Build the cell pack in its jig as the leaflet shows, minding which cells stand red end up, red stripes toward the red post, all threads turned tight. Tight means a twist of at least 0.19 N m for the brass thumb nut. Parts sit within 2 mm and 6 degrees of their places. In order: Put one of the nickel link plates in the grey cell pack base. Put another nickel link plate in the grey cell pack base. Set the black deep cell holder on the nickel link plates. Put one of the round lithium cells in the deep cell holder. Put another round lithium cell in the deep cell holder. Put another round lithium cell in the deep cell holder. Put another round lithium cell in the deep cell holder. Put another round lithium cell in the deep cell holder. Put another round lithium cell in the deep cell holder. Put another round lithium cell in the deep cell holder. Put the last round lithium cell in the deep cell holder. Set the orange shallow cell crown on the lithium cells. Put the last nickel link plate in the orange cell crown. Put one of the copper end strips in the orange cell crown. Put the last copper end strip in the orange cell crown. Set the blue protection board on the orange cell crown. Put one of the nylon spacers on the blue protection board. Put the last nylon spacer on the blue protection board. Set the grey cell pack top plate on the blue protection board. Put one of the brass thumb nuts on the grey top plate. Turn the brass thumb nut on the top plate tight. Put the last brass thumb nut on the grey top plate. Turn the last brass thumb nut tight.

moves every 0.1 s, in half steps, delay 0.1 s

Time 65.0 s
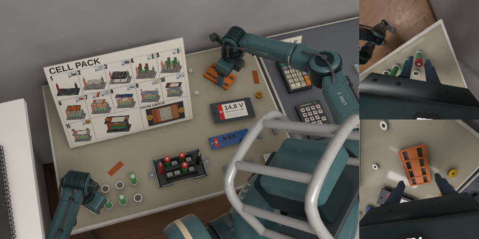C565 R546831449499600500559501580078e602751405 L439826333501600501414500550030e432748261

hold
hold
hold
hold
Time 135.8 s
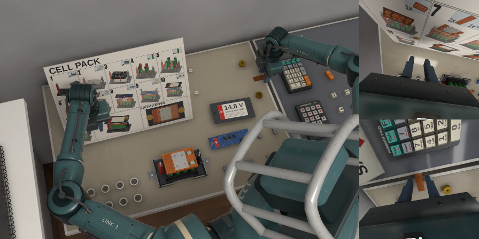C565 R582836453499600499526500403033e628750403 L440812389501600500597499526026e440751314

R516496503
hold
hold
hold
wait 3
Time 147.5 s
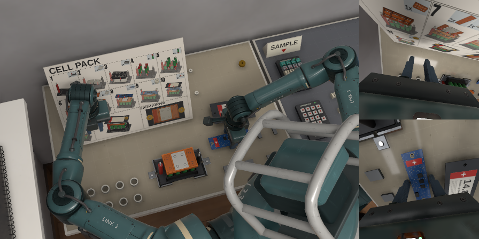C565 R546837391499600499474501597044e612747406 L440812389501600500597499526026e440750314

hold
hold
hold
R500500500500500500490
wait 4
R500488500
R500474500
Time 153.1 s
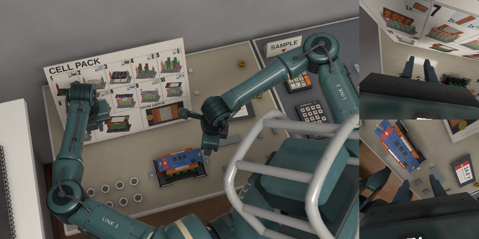C565 R530803374498600499522501598052e597731405 L440812389501600500597499526026e440749314

R572468522501538498500
R568470521500536500500
R553476517500528500500
R535484511498520499500
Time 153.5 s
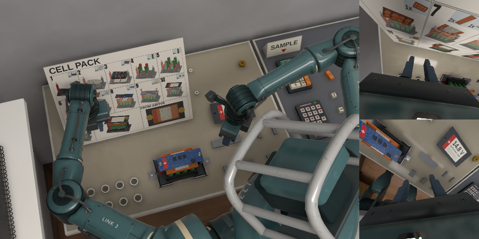C565 R544797378498600500546501589052e613727406 L440812389501600500597499526026e440749314

R516492505
R506498502501502498500
hold
hold
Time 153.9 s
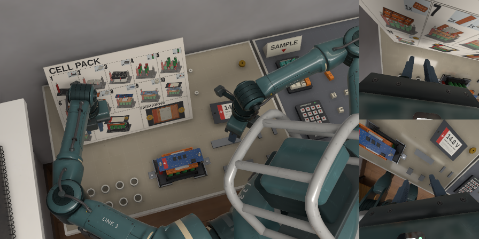C565 R546796379499600500550500587052e615727406 L440812389501600500597499526026e440749314

B500500501
B501501510
B504502527
R497500500 B507504544
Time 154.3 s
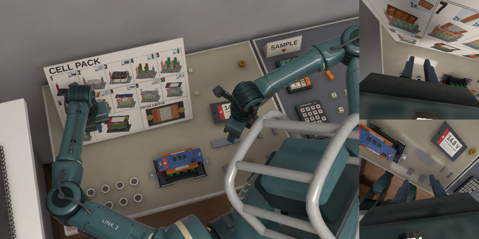C565 R543796378499600500547500588052e611727408 L436812385500600500596499529026e439749310

B509506556
B509506560
B509506558
B507504547
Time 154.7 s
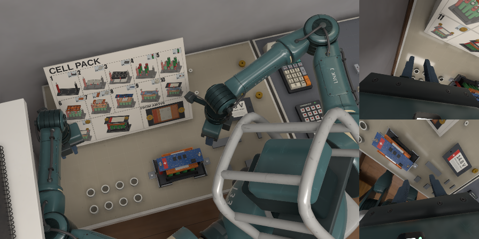C565 R524796376499600500531500595052e586727416 L418812364501600501589499545026e434749290

B505503530
B502501512
hold
hold
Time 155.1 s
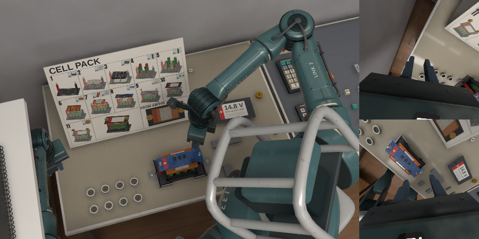C565 R518796374499600500526500597052e578727418 L413812356501600501587499550026e433749284

hold
hold
hold
hold
R505504507499508502460
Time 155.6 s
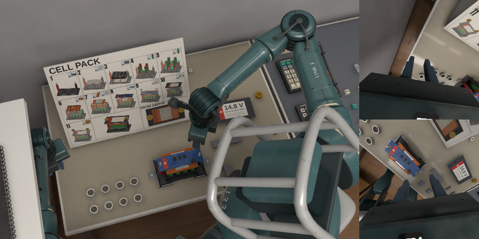C565 R518796374499600500526500597052e578727418 L413812357501600500587499550026e433749284

R510506513499518504460
R518510520498528506460
R519512524497534507462
R521514528495536509500
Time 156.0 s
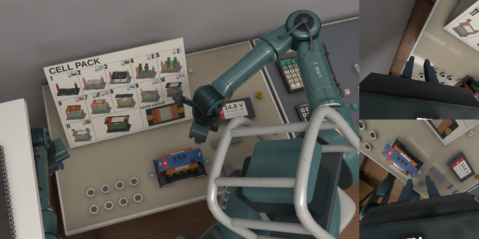C565 R521797377495600499540503591025e586729419 L413812357501600501587499550026e433749284

R521516528495536509500
R521516528495536509500
R520514526494538508500
R520514526494536508500
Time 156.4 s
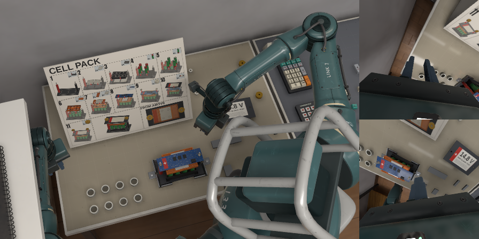C565 R525801383488599497563510577000e598732420 L413812357501600501587499550026e433749284

R517514529494536508500
R517514529492536506500
R517514529491536508500e549508491
R514514530491536508500e544506490
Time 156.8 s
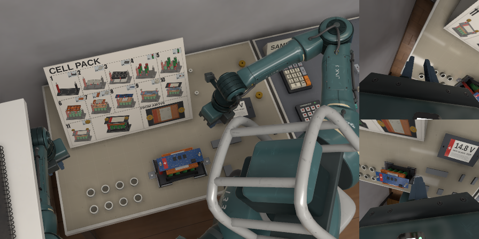C565 R529804390482598496581518556000e609735418 L413812357501600501587499550026e433749284

R513516531491536508500e543508488
R513518531489536507500
R513516531489536507500
R510514532488536506500
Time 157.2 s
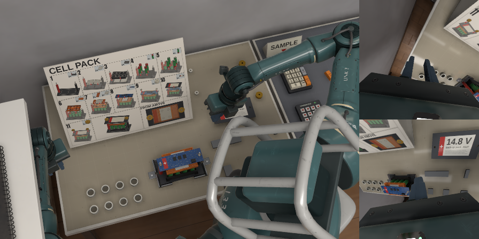C565 R532807396475597494592526530000e618737416 L413812357501600500587499550026e433749284

R508516532488534506500
R506516533488534506500
R505516535487536507500
R501516534487536507500
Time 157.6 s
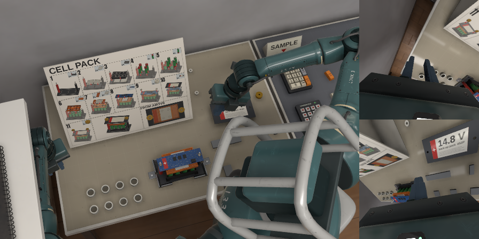C565 R533811404469595492595532503000e623739414 L413812357501600501587499550026e433749284

R499516533485534506500
R496516533485532506500
R492516532485534506500
R489516532483534505500
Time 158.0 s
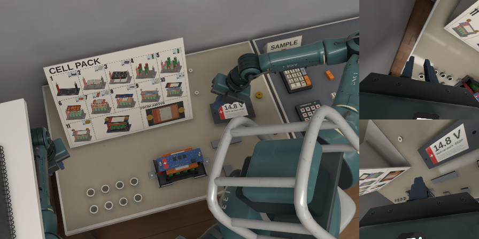C565 R533814411462592490590535474000e625741413 L413812357501600501587499550026e433749284

R486516530483534505500
R482514532482534506500
R480512530482532506500e485504506
R477512528482532503500e484502507
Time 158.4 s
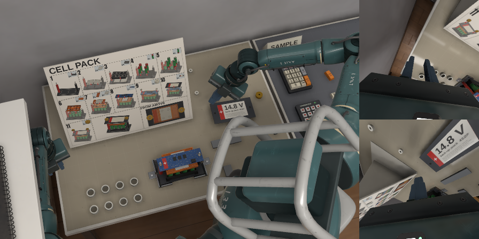C565 R529817418456589488579532448000e623742414 L413812357501600500587499550026e433749284

R476512527482532503500e481506508
R476514527481532505500
R477514528479532504500
R477512528479530504500
